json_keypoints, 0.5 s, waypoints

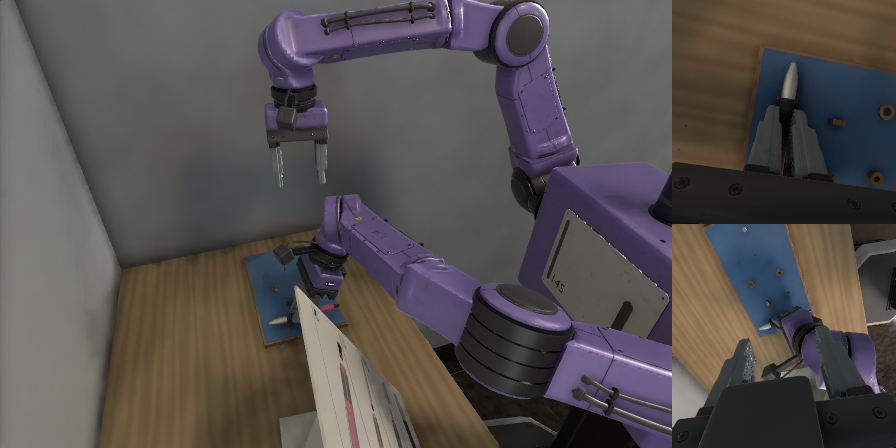R 533 -236 273, -1 0 -100, -100 -4 1, 60. L 550 -153 33, 41 10 -91, 22 -98 -1, 12. Base. Camera 536 384 585, -9 -83 -55, -99 11 -1
{"right": {"points": [533.5, -235.8, 393.5, 573.0, -234.6, 273.2, 492.6, -237.8, 273.7]}, "left": {"points": [501.0, -165.1, 141.6, 553.9, -169.0, 32.8, 546.9, -137.8, 33.0]}, "base": [0.0, 0.0, 0.000]}

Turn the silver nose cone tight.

{"right": {"points": [533.5, -235.9, 393.4, 572.9, -234.7, 273.2, 492.6, -237.9, 273.7]}, "left": {"points": [501.0, -165.6, 140.5, 555.6, -176.4, 31.7, 545.6, -131.5, 32.0]}, "base": [0.3, 0.0, 0.000]}
